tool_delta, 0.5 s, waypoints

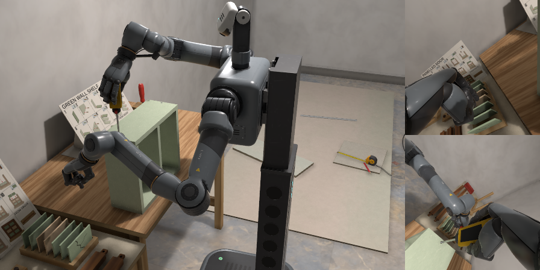R -302 612 1378, -24 97 9, -38 -1 -93, 37, tips 7 19 122, 25 68 124, 6 77 124, -14 65 121. L -434 889 1254, 0 100 -2, 96 0 -28, 0, tips 23 -44 81, 23 -47 124, 6 -44 75, -13 -40 67. Base. Camera 1092, -1 48 88, 100 1 0

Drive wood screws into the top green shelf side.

R501501510501501500485t515555473i497466485m500480493r500499500 L499499501500500500500t500500500i500500500m500500500r500500500 B500500500
